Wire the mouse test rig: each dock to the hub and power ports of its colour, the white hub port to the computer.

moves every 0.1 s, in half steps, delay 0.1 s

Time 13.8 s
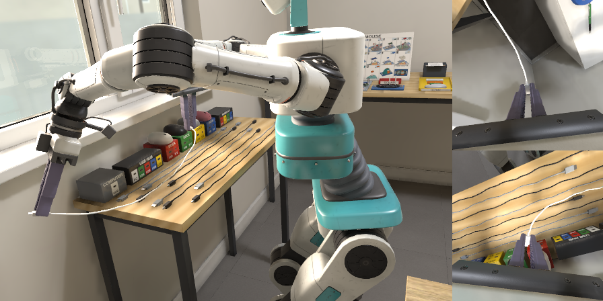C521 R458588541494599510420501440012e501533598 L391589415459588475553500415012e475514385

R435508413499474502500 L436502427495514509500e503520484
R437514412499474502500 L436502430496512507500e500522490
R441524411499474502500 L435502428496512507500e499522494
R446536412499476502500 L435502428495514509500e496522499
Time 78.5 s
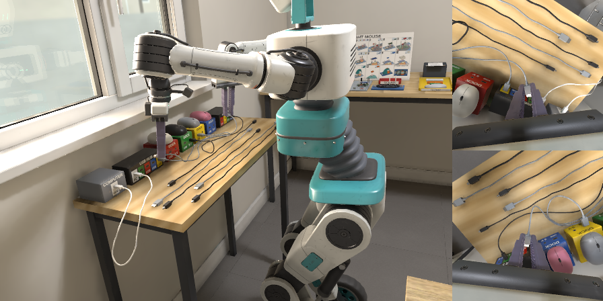C521 R490600619492599509414498449015e562537650 L439600516487599499509500400015e460517444

R483504460500462500500 L510510513500538500500e499500504
R483506460500462500500 L507514511500536500500
R482510462501462498500 L502518510500536500500
R478516467501464498500 L498520509500538500500
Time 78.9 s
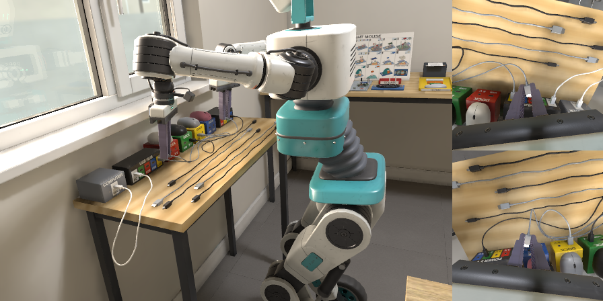C521 R487601610490599507432498426015e556538648 L440603519488599503481500402015e459518445

R479522472501464498500 L496520507500536500500
R479530488502470501500 L491522508500528500500
R479536503502478501500 L485526509502520501500
R476526511500488500500 L478520511502512501500
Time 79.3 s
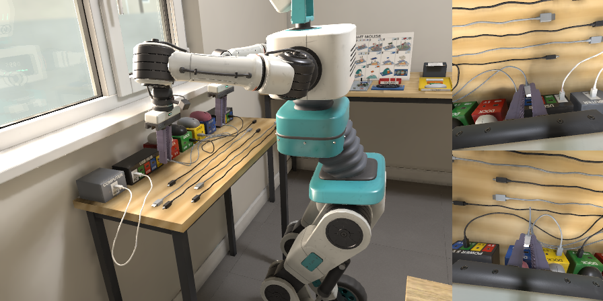C521 R482607606489599506452500412015e551540646 L439607521489599505458500409015e458521445

R476512514 L477510512
R484504510 L484502510
R495502503
hold
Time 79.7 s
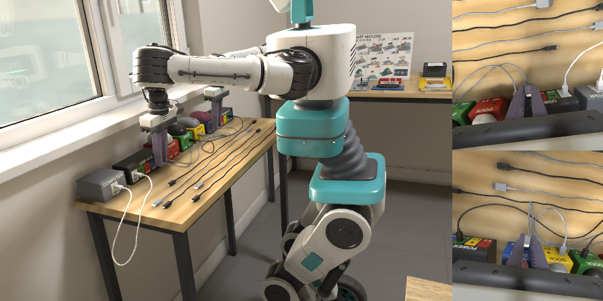C521 R478609608489599505455500411015e549542645 L435609523489599506455500411015e458523447

hold
R496498502 L494500501498500499500
R490496502 L493500502
R487498503 L492500504
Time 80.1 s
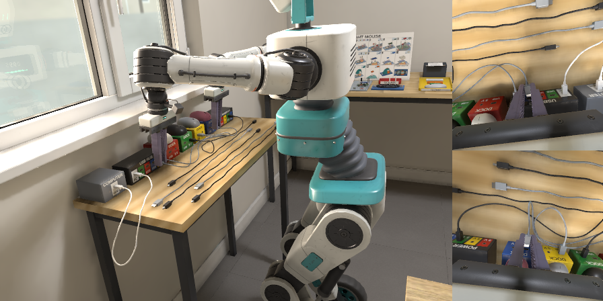C521 R477609608489599505455500411015e548542645 L434609523489599506455500411015e457524448

R489500504502500501500 L489500504
R486500507 L486500507500500503500e499494514
R482500509502500504500 L482502509
R485498509 L482502509502498504500
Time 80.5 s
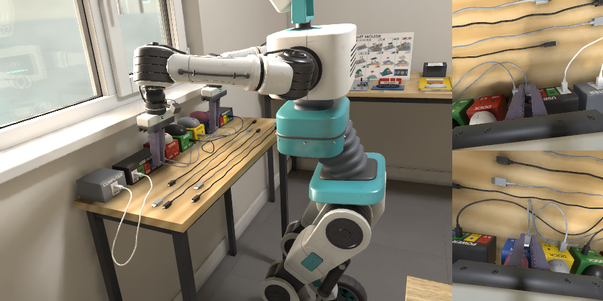C521 R476609609489599506455500411015e547542645 L433609524489599505455500411015e457523450

hold
R486498507
hold
R484498507
R477500512502500507500 L480502509502500504500
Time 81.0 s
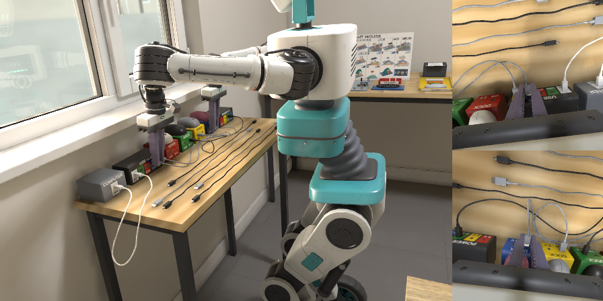C521 R475609609489599506456500410015e547542644 L432609524489599505455500411015e457523450

R469500516504500508500 L470502514503500505500
R461500520505502509500e496490499 L462502518506500508500
R455500523507502514500e494492498 L461502520505500509500
R455500523 L462502518505500509500
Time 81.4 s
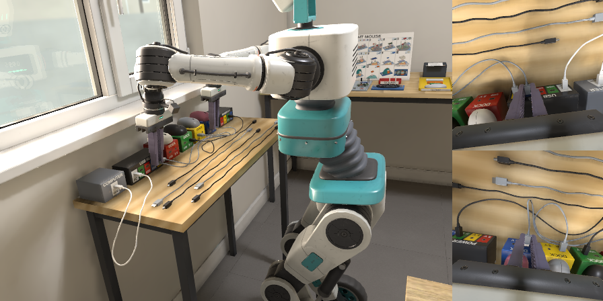C521 R475609609491599506456501410015e546541644 L431609525488599505455500411015e457524451

R458500520504500514500 L466502516
R480500509501500506500 L476502511505500507500
R490498502500500503500 L488500505503500503500
R498498499499500502500 L494500501502500501500
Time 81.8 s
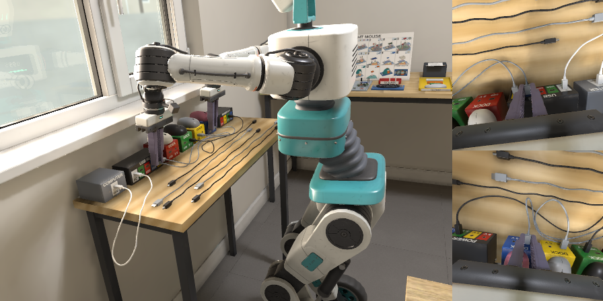C521 R474609610489599506455501411015e545541644 L431609525489599505455499411015e457524452

R505498497 L501500498
L501500498500500500500
R505498497498500499500
hold
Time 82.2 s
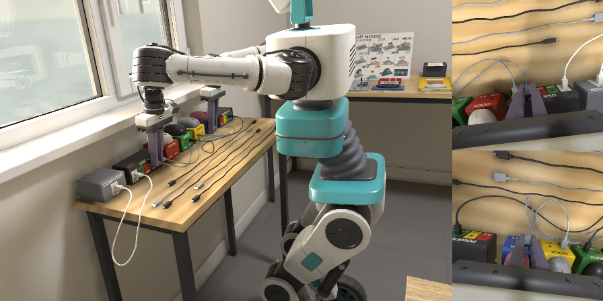C521 R474609610488599506455500411015e547541645 L431609525489599505455500411015e457524450

hold
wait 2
R505498497500500497510 L503500497500498500510
R505498497500500497507 L503500497500498500507
hold
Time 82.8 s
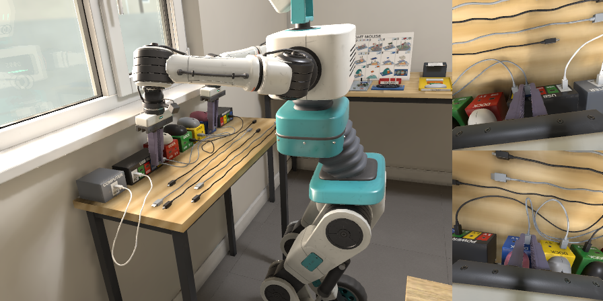C521 R474609610488599506455500411015e546541644 L431609525489599505455500411015e457524450

hold
hold
hold
hold
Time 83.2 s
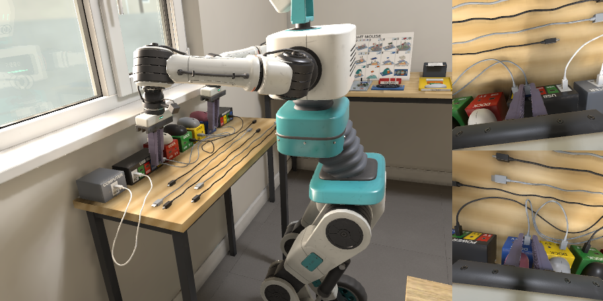C521 R474609610489599506455500411022e546541644 L431609525488599505455500411016e457524450

hold
R505486497500502500500 L504484498500498500500
R512462495500506500500 L509458492500494500500
R519452495500516500500 L514448480500484500500e509472479
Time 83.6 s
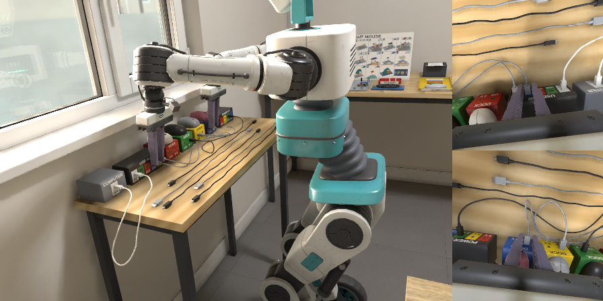C521 R475607609489599506454500411022e547540645 L432607524489599505457499410022e457523450

R523464498500526500500 L511458470500472500500e512472473
R524478502500534500503 L509474464500466500503e511480470
R527484502500536500500 L507484457500464497500e511488468
R529488503500536500500 L507490454498464499500
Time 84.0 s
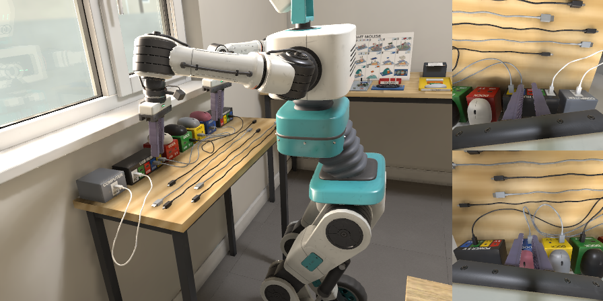C521 R479600609490599508439500420022e549537646 L435599518487599503473500404022e460518444

R530490504500536500500 L507492454500464500500
R530492504498536499500 L507494454500464500500
R530494504498536499500 L505496453500464500500
R530498504500536500500 L505498453498464499500
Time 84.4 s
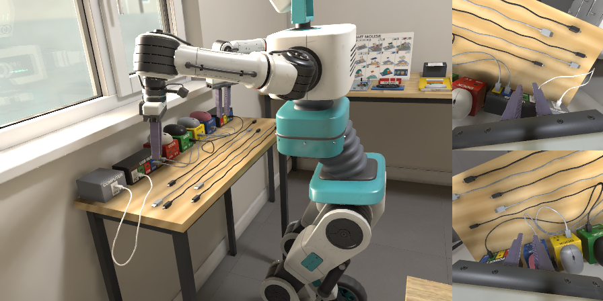C521 R486598610492599510420500440025e552536647 L436597508487599500500500400025e462517436

R533498504500536500500 L505500453498464499500
R533500504500536500500 L505500453500462500500
R532500505500536500500 L504498454500462500500e517496467
R532500505500536497500 L505498453498464499500
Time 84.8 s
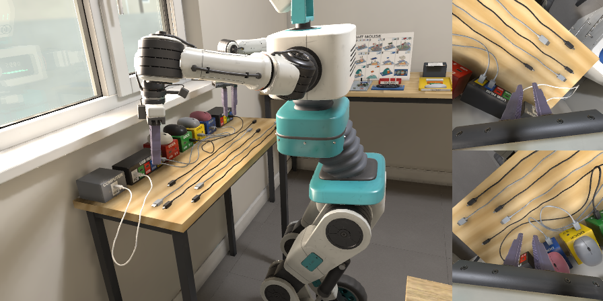C521 R493597611495599511407499464025e556536648 L437597498488599497528500404025e465517429

R532502505500536497500 L505498453498464499500
R532504503500536500500 L505500453500464500500
R532504503500536500500 L507502454500464500500
R532506503500536500500 L507504454500464500500
